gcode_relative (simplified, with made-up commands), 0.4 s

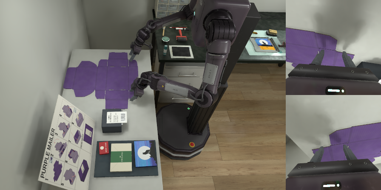R 482 -197 38, 41 14 -90, -10 99 11, 65. L 447 158 37, 43 -5 -90, -10 99 -11, 60. Base. Camera 394 1023 1157, -1 -61 -79, -100 -5 5

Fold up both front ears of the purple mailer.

T1 G91 G1 X-1.2 Y1.5 Z-18.0 A0.0 B0.1 C0.0 S37.9
T2 G91 G1 X-0.2 Y-2.2 Z-18.3 A0.0 B0.2 C-0.2 S39.6
